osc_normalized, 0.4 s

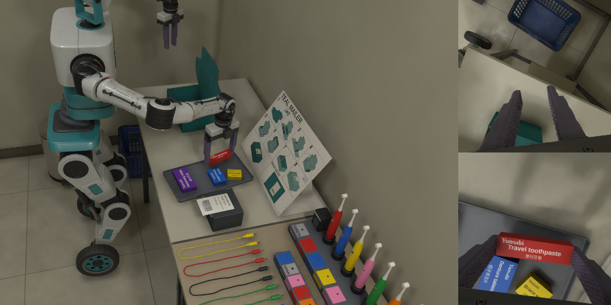R 516 -316 847, 0 0 -100, 93 37 0, 109. L 409 323 1011, 0 0 -100, 78 62 0, 39. Base. Camera 138 -1569 1997, 24 72 -65, 97 -24 9

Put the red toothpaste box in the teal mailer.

[-0.030, 0.107, 0.461, 0.002, -0.007, 0.048, -0.67, 0.000, 0.000, 0.000, 0.000, 0.000, 0.000, 0.39, 0.000, 0.000, 0.000]
